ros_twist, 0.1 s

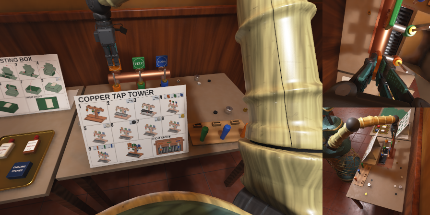R 807 -87 1004, 0 0 -100, -97 24 0, 9. Base. Camera 126 -33 1321, 66 -29 -69, -40 -92 0

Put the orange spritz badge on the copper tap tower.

twist: {linear: {x: -0.008, y: 0.000, z: -0.003}, angular: {x: 0.00, y: 0.00, z: 0.00}}
gripper: {position: 0.030}
cmd_vel: {linear: {x: 0.000, y: 0.000}, angular: {z: 0.00}}
